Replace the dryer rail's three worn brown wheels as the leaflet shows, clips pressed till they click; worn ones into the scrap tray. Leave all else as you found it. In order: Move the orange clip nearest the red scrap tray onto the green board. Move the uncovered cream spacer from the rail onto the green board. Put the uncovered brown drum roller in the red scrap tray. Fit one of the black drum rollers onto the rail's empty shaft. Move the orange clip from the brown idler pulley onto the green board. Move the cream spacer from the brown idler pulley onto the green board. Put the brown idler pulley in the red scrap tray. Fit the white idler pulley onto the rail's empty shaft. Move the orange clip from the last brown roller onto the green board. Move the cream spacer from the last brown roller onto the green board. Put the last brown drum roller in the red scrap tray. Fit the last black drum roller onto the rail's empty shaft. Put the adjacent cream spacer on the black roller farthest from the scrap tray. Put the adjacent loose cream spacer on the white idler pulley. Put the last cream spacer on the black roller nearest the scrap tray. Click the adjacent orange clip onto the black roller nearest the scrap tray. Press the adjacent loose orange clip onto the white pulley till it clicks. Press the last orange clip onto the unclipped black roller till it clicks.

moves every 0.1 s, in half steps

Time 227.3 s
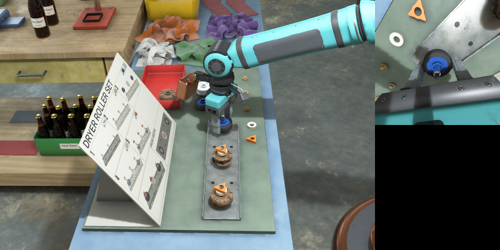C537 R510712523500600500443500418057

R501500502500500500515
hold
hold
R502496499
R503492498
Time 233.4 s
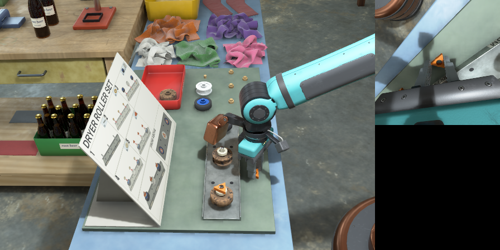C537 R529717476500600500442500418028

R500498500500500500515
hold
hold
hold
R503494500
R503474500
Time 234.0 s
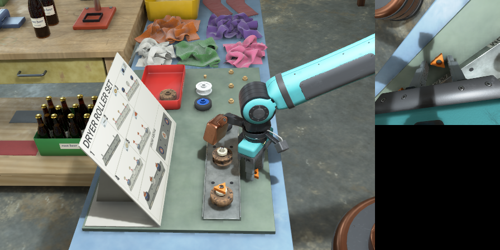C537 R529717476500600500442500418043

R500452500
R492426503
R480416509
R456418521
R434432532
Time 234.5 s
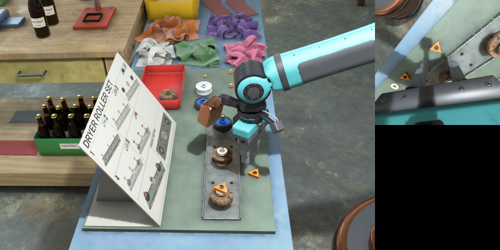C537 R524702478500600500442500419043

R416452540500498500500
R410470542
R427488535
R448500524
R475502513
